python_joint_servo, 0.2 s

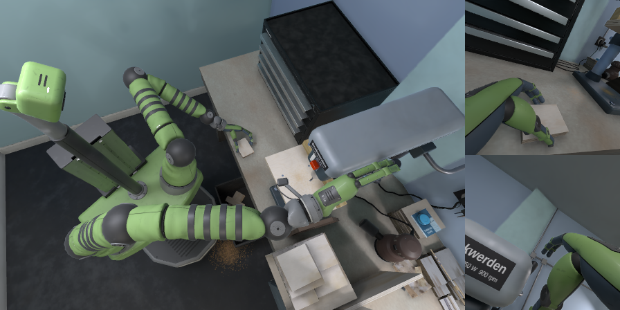R joints -60 52 -24 52 121 24 -114, 615 437 1564, 41 81 -42, 19 38 91, 118, tips 15 -28 141, 23 110 144, 6 110 144. L joints -4 -75 -108 144 -29 -1 -22, 145 531 923, 71 -26 -66, -33 -95 2, 69, tips 11 -12 149, 23 -98 144, 7 -94 144. Torso joints 579. Camera 503 84 2145, -27 28 -92, 73 68 -1
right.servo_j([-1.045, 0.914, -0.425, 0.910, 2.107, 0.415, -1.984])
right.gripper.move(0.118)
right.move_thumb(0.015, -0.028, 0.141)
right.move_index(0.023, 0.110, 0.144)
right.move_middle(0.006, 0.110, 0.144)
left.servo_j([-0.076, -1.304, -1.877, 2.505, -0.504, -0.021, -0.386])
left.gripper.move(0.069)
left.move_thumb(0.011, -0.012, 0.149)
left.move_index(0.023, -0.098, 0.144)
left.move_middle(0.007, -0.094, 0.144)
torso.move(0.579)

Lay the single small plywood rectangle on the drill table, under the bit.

left.gripper.move(0.054)
left.move_thumb(0.011, -0.020, 0.150)
left.move_middle(0.007, -0.087, 0.143)
